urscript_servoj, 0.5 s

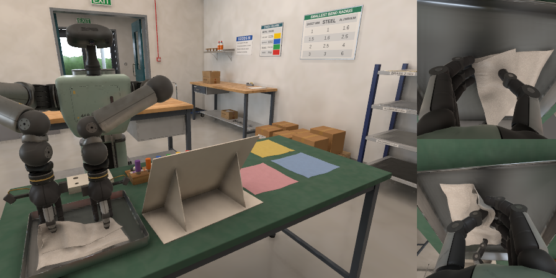R joints 106 27 -117 91 -68 12 -35, 588 -160 59, 5 2 -100, -99 -14 -5, 0, tips 0 -6 143, 23 5 144, 0 11 147, -23 5 145. L joints 101 2 -115 82 -67 12 -3, 552 -18 25, 5 1 -100, 99 13 5, 44, tips 0 32 145, 23 -30 147, 0 -30 146, -23 -30 147. Torso joints 682. Base. Camera 1372 21 537, -88 36 -30, 38 92 0
servoj([1.8516, 0.4701, -2.0377, 1.5815, -1.1891, 0.2032, -0.6120]) # right
rq_move(255) # right
set_thumb([0.000, -0.006, 0.143]) # right
set_index([0.023, 0.005, 0.144]) # right
set_middle([0.000, 0.011, 0.147]) # right
set_ring([-0.023, 0.005, 0.145]) # right
servoj([1.7677, 0.0412, -2.0056, 1.4249, -1.1742, 0.2020, -0.0469]) # left
rq_move(166) # left
set_thumb([0.000, 0.032, 0.145]) # left
set_index([0.023, -0.030, 0.147]) # left
set_middle([0.000, -0.030, 0.146]) # left
set_ring([-0.023, -0.030, 0.147]) # left
set_torso([0.682])
set_base([0.000, 0.000, 0.0000])

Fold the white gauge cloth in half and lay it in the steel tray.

servoj([1.8510, 0.4693, -2.0381, 1.5791, -1.1888, 0.2042, -0.6135]) # right
set_thumb([0.000, 0.000, 0.140]) # right
set_index([0.023, 0.004, 0.144]) # right
set_middle([0.000, 0.004, 0.145]) # right
servoj([1.7709, 0.0222, -2.0281, 1.4155, -1.1463, 0.2082, -0.0338]) # left
